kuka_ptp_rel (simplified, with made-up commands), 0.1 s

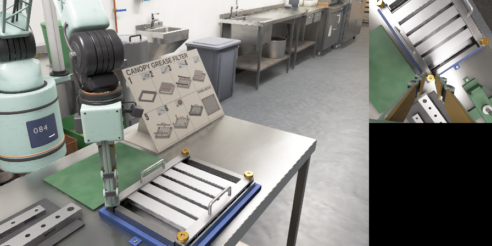R joints 15 44 98 0 38 -64, 807 -212 940, 0 0 -100, 75 -66 0, 32. Torso joints 153. Base. Camera 1357 -640 1422, -56 73 -41, 79 61 0

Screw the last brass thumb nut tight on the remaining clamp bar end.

PTP_REL {A1 -0.01, A2 0.00, A3 0.00, A4 -0.03, A5 0.00, A6 -9.02}
